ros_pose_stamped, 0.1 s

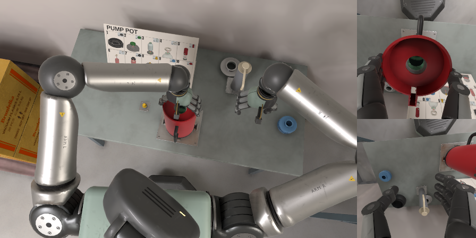R 443 -333 332, 0 0 -100, 15 99 0, 79, tips 0 -49 145, 23 48 147, 0 47 146, -23 47 147. L 466 -68 266, -2 -4 -100, 14 99 -4, 126, tips 0 76 144, 23 -74 146, 0 -78 145, -23 -74 146. Base. Camera 112 -74 1225, 30 1 -95, 4 -100 0
right_pose: {position: {x: 0.4429, y: -0.3332, z: 0.3321}, orientation: {x: -0.073, y: -0.997, z: 0.002, w: 0.000}}
right_gripper: {position: 0.0787}
right_thumb: {thumb_x: 0.0000, thumb_y: -0.0491, thumb_z: 0.1453}
right_index: {index_x: 0.0230, index_y: 0.0476, index_z: 0.1468}
right_middle: {middle_x: 0.0000, middle_y: 0.0473, middle_z: 0.1464}
right_ring: {ring_x: -0.0230, ring_y: 0.0467, ring_z: 0.1465}
left_pose: {position: {x: 0.4665, y: -0.0675, z: 0.2662}, orientation: {x: -0.069, y: -0.997, z: 0.019, w: 0.010}}
left_gripper: {position: 0.1261}
left_thumb: {thumb_x: 0.0000, thumb_y: 0.0762, thumb_z: 0.1440}
left_index: {index_x: 0.0230, index_y: -0.0738, index_z: 0.1462}
left_middle: {middle_x: 0.0000, middle_y: -0.0778, middle_z: 0.1447}
left_ring: {ring_x: -0.0230, ring_y: -0.0737, ring_z: 0.1461}
base: {forward: 0.0000, left: 0.0000, turn_left: 0.000}

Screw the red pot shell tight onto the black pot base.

right_pose: {position: {x: 0.4432, y: -0.3333, z: 0.3321}, orientation: {x: -0.073, y: -0.997, z: 0.002, w: 0.001}}
right_gripper: {position: 0.0784}
right_thumb: {thumb_x: 0.0000, thumb_y: -0.0490, thumb_z: 0.1453}
right_index: {index_x: 0.0230, index_y: 0.0475, index_z: 0.1468}
right_middle: {middle_x: 0.0000, middle_y: 0.0477, middle_z: 0.1465}
right_ring: {ring_x: -0.0230, ring_y: 0.0477, ring_z: 0.1472}
left_pose: {position: {x: 0.4666, y: -0.0671, z: 0.2644}, orientation: {x: -0.159, y: -0.987, z: 0.020, w: 0.012}}
left_gripper: {position: 0.1208}
left_thumb: {thumb_x: 0.0000, thumb_y: 0.0363, thumb_z: 0.1518}
left_index: {index_x: 0.0230, index_y: -0.0549, index_z: 0.1513}
left_middle: {middle_x: 0.0000, middle_y: -0.0527, middle_z: 0.1525}
left_ring: {ring_x: -0.0230, ring_y: -0.0489, ring_z: 0.1521}
base: {forward: 0.0000, left: -0.0001, turn_left: -0.001}
